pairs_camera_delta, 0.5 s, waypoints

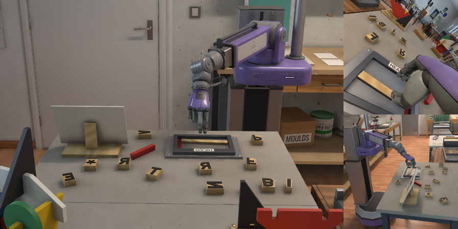R 114 47 1610, 0 95 32, -11 32 -94, 36, tips 15 22 122, 23 73 123, 6 73 123, -9 32 78, -18 32 70. Base. Camera 673, 0 -94 -34

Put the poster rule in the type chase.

position x=+0 y=+1 z=+0 grip=+1 thumb thumb_x=+0 thumb_y=+0 thumb_z=+0 index index_x=+0 index_y=+0 index_z=+0 middle middle_x=+1 middle_y=+0 middle_z=+0 ring ring_x=+0 ring_y=+0 ring_z=-1 little little_x=+1 little_y=+0 little_z=+0 | base forward=-8 left=+7 turn_left=+0.1
